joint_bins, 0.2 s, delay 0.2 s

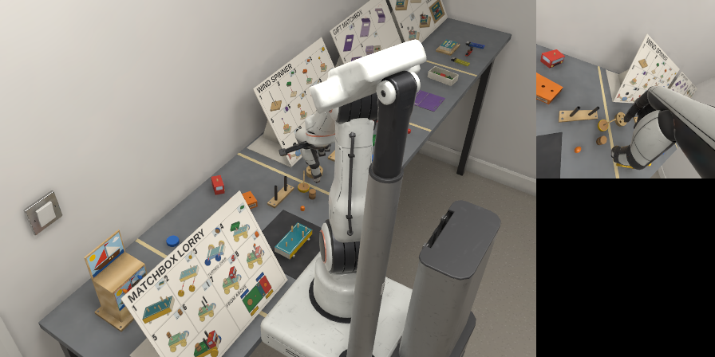R joints 49 4 136 -93 4 80, 384 -379 125, -9 -14 -99, 74 -67 3, 39, tips 21 25 177, 22 108 178, 9 62 105, -14 57 94, -31 55 85. Torso joints 585. Base. Camera -308 801 1279, 44 -61 -66, -82 -57 -2

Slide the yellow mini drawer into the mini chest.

136 131 125 134 119 118 73 128 128 128 128 128 128 128 128 128 128 128 128 128 128 128 128 128 128 128
